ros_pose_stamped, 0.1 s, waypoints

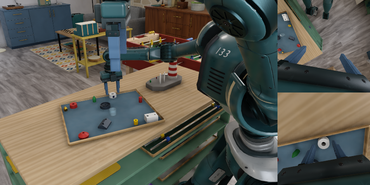R 525 -478 40, -1 -1 -100, -90 -44 2, 52. L 383 163 452, 0 0 -100, 0 100 0, 110. Base. Camera 308 679 622, 6 -89 -45, -100 -6 -1
right_pose: {position: {x: 0.5246, y: -0.4775, z: 0.0400}, orientation: {x: 0.849, y: -0.528, z: -0.003, w: 0.007}}
right_gripper: {position: 0.0525}
left_pose: {position: {x: 0.3835, y: 0.1628, z: 0.4522}, orientation: {x: 0.000, y: 1.000, z: 0.000, w: 0.000}}
left_gripper: {position: 0.1100}
base: {forward: 0.0000, left: 0.0000, turn_left: 0.000}

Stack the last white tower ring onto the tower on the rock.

right_pose: {position: {x: 0.5201, y: -0.4627, z: 0.0735}, orientation: {x: 0.857, y: -0.512, z: 0.049, w: 0.038}}
left_pose: {position: {x: 0.3832, y: 0.1629, z: 0.4526}, orientation: {x: 0.000, y: 1.000, z: 0.000, w: 0.001}}
